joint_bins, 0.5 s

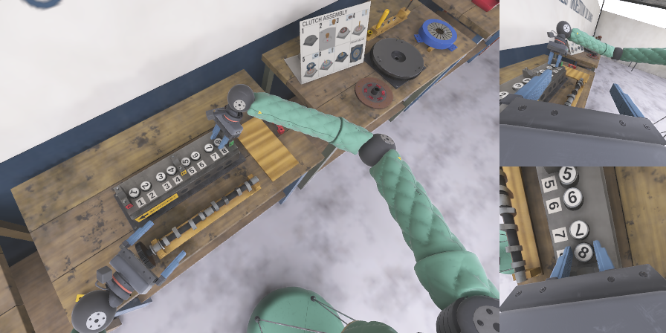R joints 66 35 -62 85 -90 82 -48, 893 -123 123, -1 47 -88, 100 1 0, 40. L joints 23 57 -21 124 123 -41 130, 653 197 274, 24 -97 -7, -97 -25 3, 110. Torso joints 576. Base. Camera 481 118 983, 28 -30 -91, -59 -80 8

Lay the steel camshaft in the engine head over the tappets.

129 139 124 164 108 121 150 83 146 138 104 131 90 115 130 162 128 128 128 128
